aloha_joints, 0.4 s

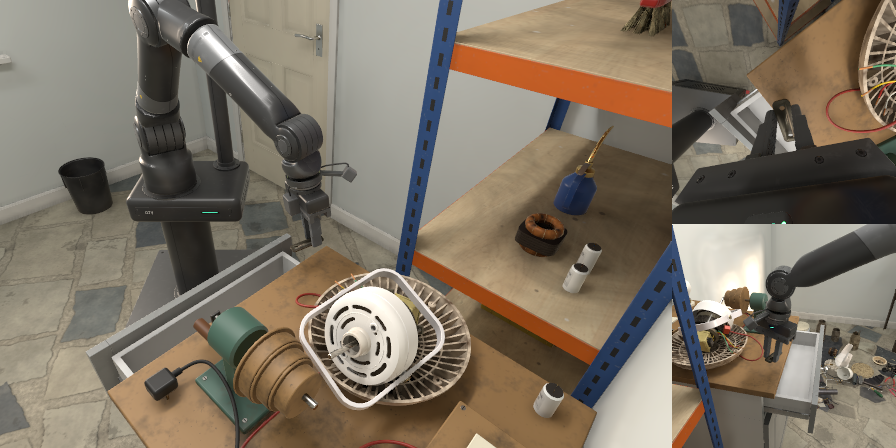R joints -30 30 17 89 -6 56 -69, 512 437 975, 4 13 -99, 90 43 9, 23. Camera 1216 430 1533, -80 6 -60, 5 100 4
[-0.523, 0.522, 0.297, 1.551, -0.102, 0.972, -1.196, 0.21]

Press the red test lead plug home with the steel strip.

[-0.581, 0.515, 0.200, 1.545, -0.034, 0.839, -0.786, 0.00]
